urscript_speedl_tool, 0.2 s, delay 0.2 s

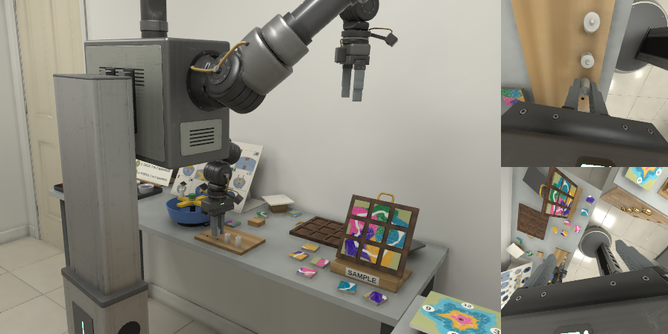R 254 77 1070, 0 100 0, 1 0 -100, 110. L -102 573 1358, 0 100 0, -70 0 -71, 18. Base. Camera 1415, 0 24 97, 100 -2 0

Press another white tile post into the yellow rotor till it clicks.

speedl(in_tool([0.000, 0.000, 0.000, 0.00, 0.00, 0.00]), a=5) # right
rq_move(0) # right
speedl(in_tool([-0.001, -0.001, -0.102, 0.00, 0.00, 0.00]), a=5) # left
rq_move(255) # left
set_base([0.000, 0.000, 0.00])
